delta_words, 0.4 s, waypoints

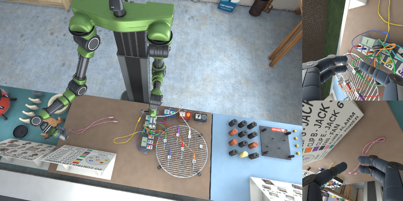R -619 1384 345, 40 91 3, -63 25 74, 22, tips 0 -20 129, 12 19 131, -12 19 131. L -6 1350 397, -12 62 -77, -7 77 63, 23, tips 0 21 130, 12 -19 131, -12 -19 130. Base. Camera 2389, 0 91 41, 100 0 0

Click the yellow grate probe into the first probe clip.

R right 0 open 1t500500500i500500500m500500500 L left 79 down 62 away 60 tipaway 19 ccw 25 tipleft 11 close 1t500500500i500500500m500500500 B500500500
